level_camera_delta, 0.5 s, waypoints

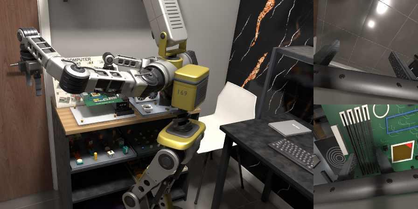R -240 684 1640, 1 100 0, -90 1 -44, 43. L -464 466 1108, 0 100 0, 61 0 -79, 110. Base. Camera 798, 3 41 91, 100 -7 0

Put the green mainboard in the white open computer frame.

R469550468499500502490 L500500500 B500500500
